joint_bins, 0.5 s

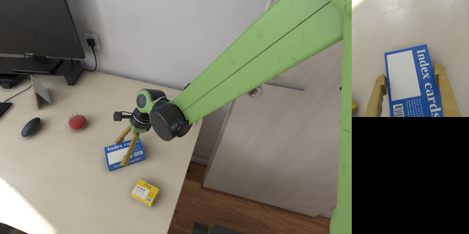R joints -59 31 148 28 80 107, 276 617 782, -32 39 -86, 77 63 0, 89. Torso joints 141. Camera -33 339 1373, 68 16 -72, 29 -96 5

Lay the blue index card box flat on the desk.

128 128 128 129 129 126 255 128
